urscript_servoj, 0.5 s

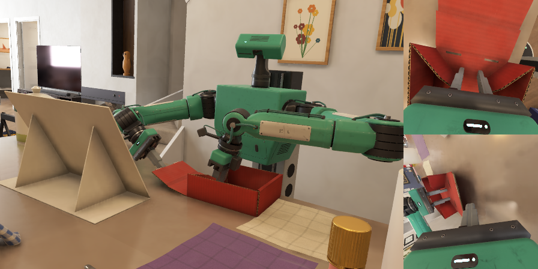R joints 75 37 -73 101 -65 63 -138, 551 -12 955, -17 75 -64, 15 -62 -77, 0. L joints 95 55 -91 120 96 -76 -11, 502 188 937, 6 -24 -97, -97 -24 0, 33. Torso joints 553. Base. Camera 1220 814 1286, -70 -68 -20, -70 71 6
servoj([1.3093, 0.6522, -1.2791, 1.7629, -1.1407, 1.0940, -2.4091]) # right
rq_move(255) # right
servoj([1.6544, 0.9633, -1.5947, 2.1015, 1.6814, -1.3335, -0.2004]) # left
rq_move(179) # left
set_torso([0.553])
set_base([0.000, 0.000, 0.0000])

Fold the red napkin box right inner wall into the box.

servoj([1.3037, 0.6225, -1.2914, 1.7610, -1.1665, 1.0727, -2.3884]) # right
servoj([1.6414, 0.9616, -1.6048, 2.0995, 1.6649, -1.3215, -0.2023]) # left
rq_move(174) # left
set_base([0.000, 0.000, 0.0002])
